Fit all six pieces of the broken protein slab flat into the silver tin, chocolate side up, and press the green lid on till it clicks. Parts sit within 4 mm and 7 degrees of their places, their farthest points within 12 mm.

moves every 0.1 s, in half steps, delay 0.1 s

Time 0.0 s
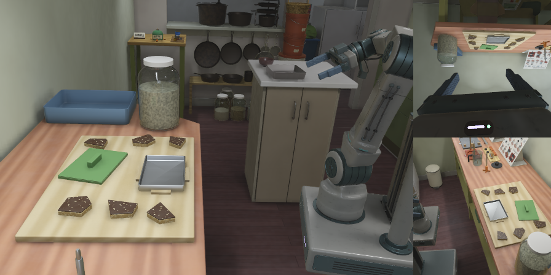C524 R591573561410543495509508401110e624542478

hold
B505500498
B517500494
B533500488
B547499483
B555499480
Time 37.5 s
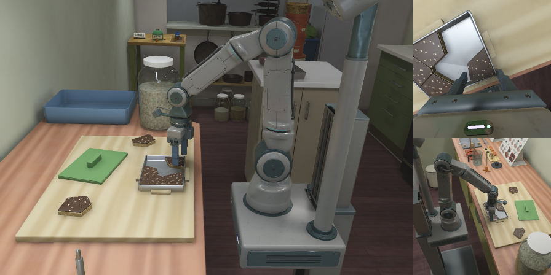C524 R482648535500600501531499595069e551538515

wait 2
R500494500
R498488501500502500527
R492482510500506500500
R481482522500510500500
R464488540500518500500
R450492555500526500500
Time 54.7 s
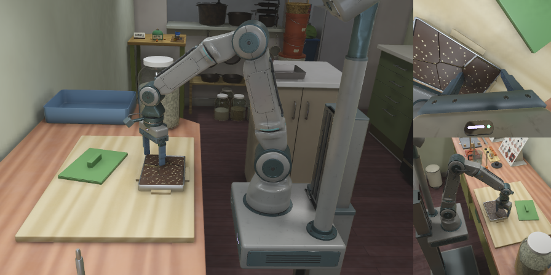C524 R460648533500600500437500578086e532541517

hold
hold
R500500500500500500507
hold
hold
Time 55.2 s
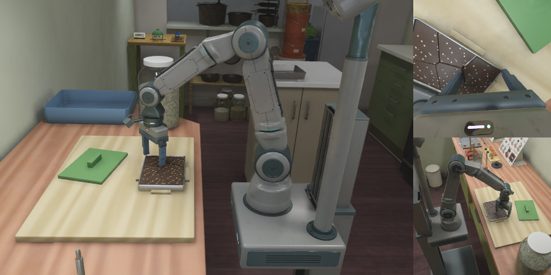C524 R460648533500600500437500578093e532541517

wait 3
R500488500
R500476500500500500497
R490470499500496500500
R474470498500490500497
R453478498500482500500
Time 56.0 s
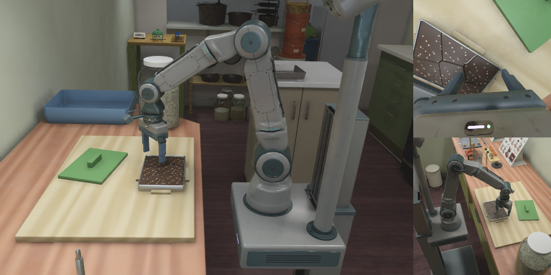C524 R459644533500600500437500577090e533541517

R433486496500474500497
R417494495500468500500
R407498494500464500497
R403500495500462500500
R403502495500462500497
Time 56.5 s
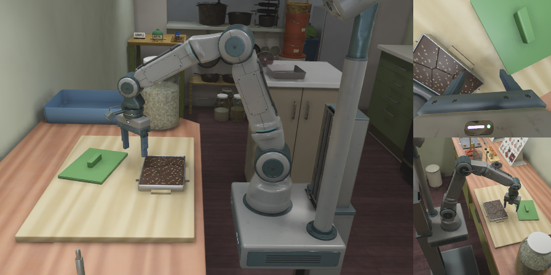C524 R442640532500600500420500560081e520545519

R403504495500462500500
R405506494499462503497
R416508496499466503500
R431510498501474502497
R453508498500482500500
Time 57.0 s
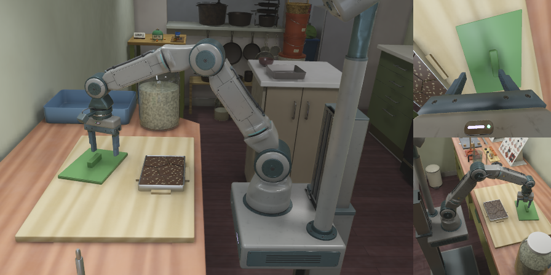C524 R417641530500600500405500530075e501556522

R469506497500488500497
R486504500
R496502501501498502497
hold
R502498499498500501497
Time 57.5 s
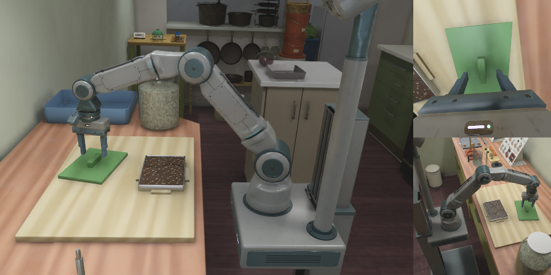C524 R410643530500600500402500521066e494562523

hold
R500500500500500500497
hold
R500500500500500500497
hold
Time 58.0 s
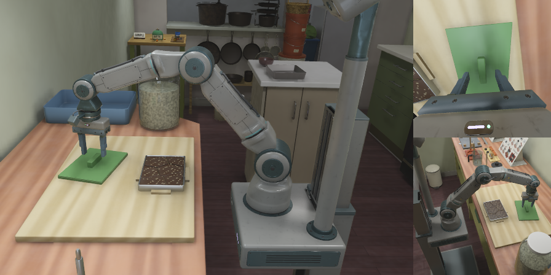C524 R410643530500600500402500521060e495561523

R500500500500500500497
hold
R500500500500500500496
R500508500
R500520500500500500492
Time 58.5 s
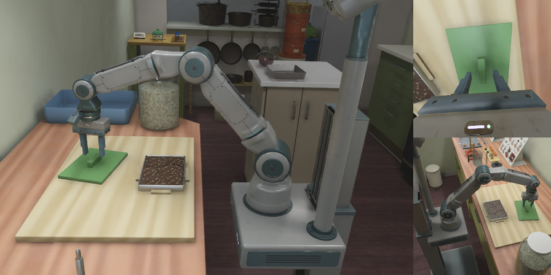C524 R410643530500600500402500521050e495561523

R500530500
R500534500500500500492
R500528500
R501518502500500500492
R500508500
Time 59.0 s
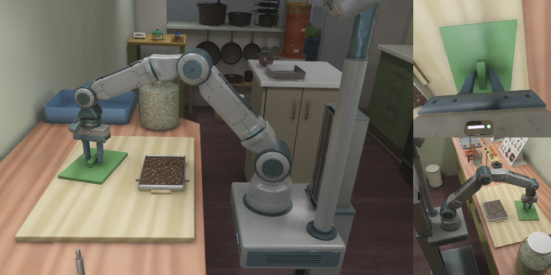C524 R410650530500600500402500521034e493563523

R500504500500500500492
hold
R500500500500500500492
hold
hold
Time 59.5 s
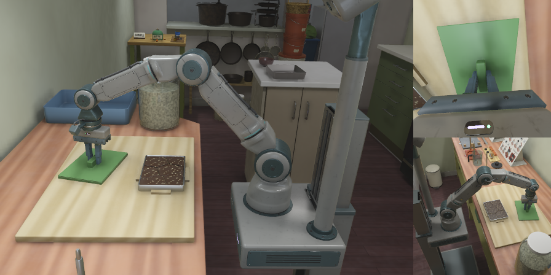C524 R410651530500600500402500521018e493563523

R500486500
R503470501
R511458498
R526458495500498500500
R547466491500494500500
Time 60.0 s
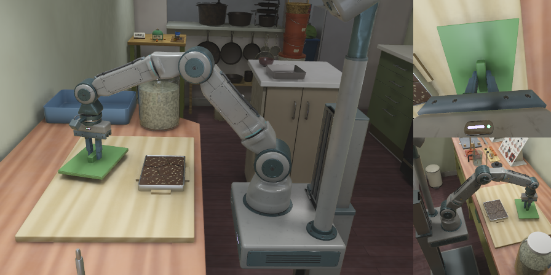C524 R411645530500600500402500521018e495561523

R566478488500492500500
R583488484500490500500
R590494481500490500500
R597498479501490497500
R597500479501488497500
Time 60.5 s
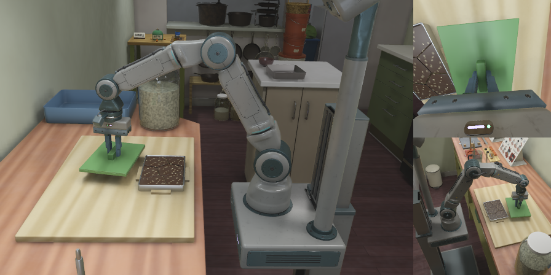C524 R430641526499600500401499513018e510550521

R597500479499488498500
R598498481500490500500
R598498481500490500500
R595498480499488498500
R582502482499490498500
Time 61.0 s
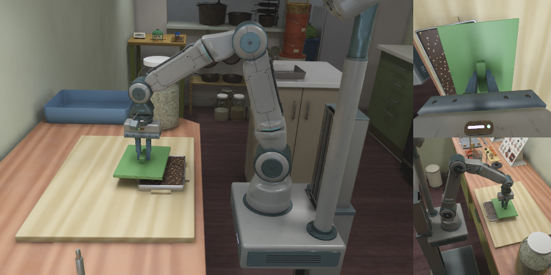C524 R456641521499600500400499503018e531541517

R568504486499492498500
R548508490
R530510495500496500500
R515510497
R504506499
